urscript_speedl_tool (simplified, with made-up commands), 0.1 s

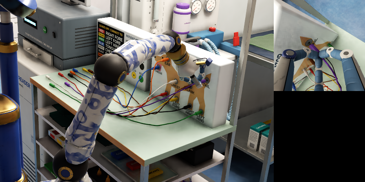R 267 652 1592, 52 75 40, -59 66 -47, 3, tips 0 -10 132, 8 3 134, -9 3 134. Base. Camera 842, 2 40 92, 100 -5 0

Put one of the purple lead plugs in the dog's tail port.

speedl(in_tool([0.001, -0.009, 0.010, 0.00, 0.00, 0.00]), a=5)
rq_move(255)
set_thumb([0.000, 0.000, 0.000])
set_index([0.000, 0.000, 0.000])
set_middle([0.000, 0.000, 0.000])
set_base([0.000, 0.000, 0.00])
